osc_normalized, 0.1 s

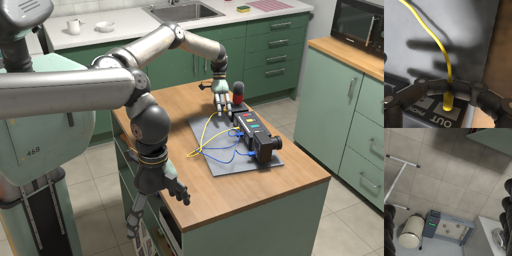R 483 35 281, 0 0 -100, 0 100 0, 126, tips 0 -75 145, 23 74 147, 0 74 147, -23 74 147. L 73 814 38, 26 -28 -92, -76 53 -38, 0, tips 0 11 129, 23 -78 145, 0 -6 131, -23 -78 145. Base. Camera 946 -376 900, -55 63 -54, 76 65 0

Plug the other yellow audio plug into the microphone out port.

[0.000, 0.000, 0.000, 0.000, 0.000, 0.000, -1.00, 0.000, 0.000, 0.000, 0.000, 0.000, 0.000, 0.000, 0.000, 0.000, 0.000, 0.000, 0.000, 0.002, 0.001, -0.001, 0.000, 0.000, 0.000, 0.99, 0.000, -0.009, -0.006, 0.000, 0.000, 0.000, 0.000, 0.012, -0.009, 0.000, 0.000, 0.000, 0.000, 0.000, 0.000]
